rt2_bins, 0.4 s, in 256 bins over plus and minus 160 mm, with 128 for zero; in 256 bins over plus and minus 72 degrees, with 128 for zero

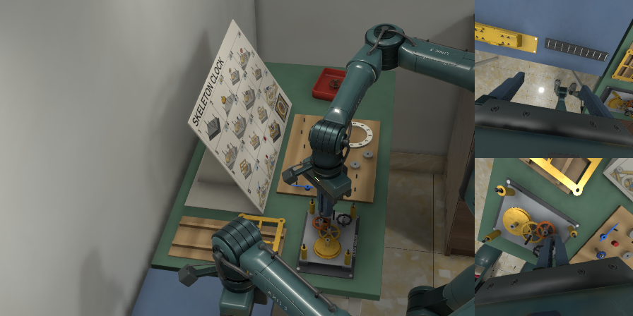R 423 -72 67, 0 0 -100, 71 -70 0, 8. L 515 307 172, 0 0 -100, 0 -100 0, 110. Base. Camera 323 913 1139, 21 -70 -68, -97 -22 -7

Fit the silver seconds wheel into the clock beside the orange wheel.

0 128 128 123 128 128 128 255 128 128 128 128 128 128 0 128 128 128
